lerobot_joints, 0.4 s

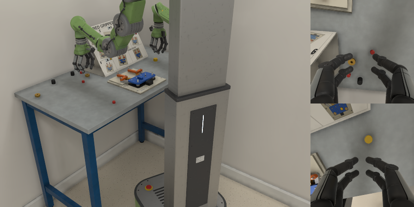R joints -6 0 57 41 139 121 -137, 549 -148 92, 0 1 -100, 20 -98 -1, 16, tips 19 -16 147, 18 16 146, -18 16 146, -18 -16 147. L joints 18 19 9 78 130 135 53, 527 336 72, 0 -2 -100, -51 86 -1, 46, tips 19 32 146, 18 -31 146, -18 -31 146, -18 31 146. Torso joints 830. Base. Camera -1185 742 776, 79 -39 -48, -45 -89 -1
{"right_j1.pos": -5.8, "right_j2.pos": 0.4, "right_j3.pos": 56.9, "right_j4.pos": 40.8, "right_j5.pos": 138.7, "right_j6.pos": 121.3, "right_j7.pos": -137.1, "right_grip.pos": 13, "right_thumb_x.pos": 18.5, "right_thumb_y.pos": -16.3, "right_thumb_z.pos": 146.6, "right_index_x.pos": 18.4, "right_index_y.pos": 16.1, "right_index_z.pos": 146.4, "right_middle_x.pos": -18.4, "right_middle_y.pos": 16.2, "right_middle_z.pos": 146.4, "right_ring_x.pos": -18.4, "right_ring_y.pos": -16.2, "right_ring_z.pos": 146.6, "left_j1.pos": 17.6, "left_j2.pos": 18.8, "left_j3.pos": 9.1, "left_j4.pos": 78.1, "left_j5.pos": 130.4, "left_j6.pos": 135.2, "left_j7.pos": 52.5, "left_grip.pos": 37, "left_thumb_x.pos": 18.7, "left_thumb_y.pos": 31.6, "left_thumb_z.pos": 146.4, "left_index_x.pos": 18.4, "left_index_y.pos": -30.8, "left_index_z.pos": 146.2, "left_middle_x.pos": -18.4, "left_middle_y.pos": -30.5, "left_middle_z.pos": 146.0, "left_ring_x.pos": -18.4, "left_ring_y.pos": 31.4, "left_ring_z.pos": 146.4, "t1.pos": 830.2, "forward.pos": 0.0, "left.pos": 0.0, "turn_left.pos": 0.0}

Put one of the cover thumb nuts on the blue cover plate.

{"right_j1.pos": -5.8, "right_j2.pos": -0.1, "right_j3.pos": 57.3, "right_j4.pos": 41.0, "right_j5.pos": 138.6, "right_j6.pos": 121.6, "right_j7.pos": -137.2, "right_grip.pos": 13, "right_thumb_x.pos": 18.5, "right_thumb_y.pos": -16.0, "right_thumb_z.pos": 147.0, "right_index_x.pos": 18.4, "right_index_y.pos": 16.9, "right_index_z.pos": 146.4, "right_middle_x.pos": -18.4, "right_middle_y.pos": 16.0, "right_middle_z.pos": 146.4, "right_ring_x.pos": -18.4, "right_ring_y.pos": -16.5, "right_ring_z.pos": 146.7, "left_j1.pos": 14.6, "left_j2.pos": 31.8, "left_j3.pos": 0.8, "left_j4.pos": 63.3, "left_j5.pos": 140.2, "left_j6.pos": 118.1, "left_j7.pos": 67.2, "left_grip.pos": 37, "left_thumb_x.pos": 18.0, "left_thumb_y.pos": 32.0, "left_thumb_z.pos": 146.3, "left_index_x.pos": 18.4, "left_index_y.pos": -31.2, "left_index_z.pos": 146.1, "left_middle_x.pos": -18.4, "left_middle_y.pos": -30.4, "left_middle_z.pos": 146.0, "left_ring_x.pos": -18.4, "left_ring_y.pos": 30.9, "left_ring_z.pos": 146.4, "t1.pos": 830.2, "forward.pos": 0.1, "left.pos": 0.2, "turn_left.pos": 0.0}
